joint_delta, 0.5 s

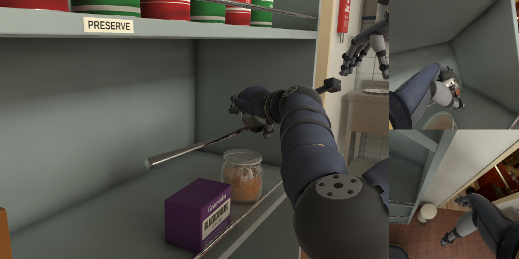R joints 130 57 -90 134 93 -106 97, 387 -223 260, 0 0 -100, 91 -42 0, 96, tips 15 -12 123, 21 106 124, 4 106 125, -13 107 122, -28 104 102. L joints 64 46 -67 119 23 -37 74, 571 21 160, 39 -60 -70, -75 23 -61, 72, tips 14 -4 126, 21 -99 126, 4 -82 126, -12 -89 122, -27 -89 109. Torso joints 749. Camera 241 792 339, 53 -82 -24, -84 -54 0

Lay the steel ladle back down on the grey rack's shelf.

L724477267405871637197484t502482501i499512502m500511498r500500500l500498500
